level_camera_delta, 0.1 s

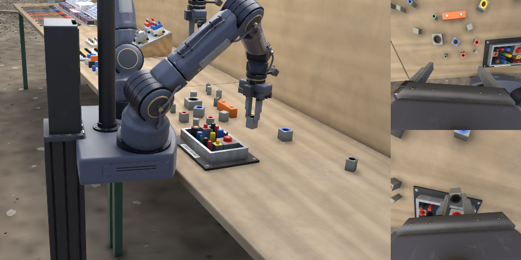R 226 566 1667, 0 100 0, 69 0 -72, 28. L 18 371 1958, 0 100 0, 27 0 -96, 110. Base. Camera 1534, 2 35 94, 100 -5 0

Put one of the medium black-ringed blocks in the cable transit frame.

R482493489500482500490 L500500500500500500500 B500500500
